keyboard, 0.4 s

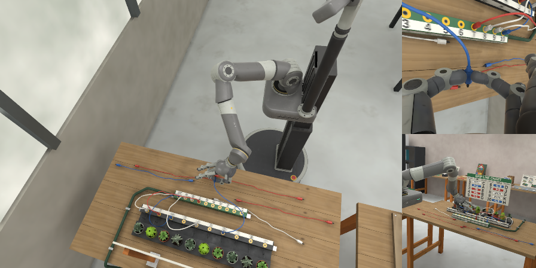R -54 1403 507, -51 84 -20, -85 -45 27, 6, tips 0 -16 158, 30 103 172, 0 13 160, -30 102 173. Base. Camera 1547, -8 86 50, 100 9 0

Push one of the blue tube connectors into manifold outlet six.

> a27 r33 s45 k18 e9 j10 x6 thumb 0 1 -1 index 0 -2 1 middle 0 -3 -2 ring 0 -2 1
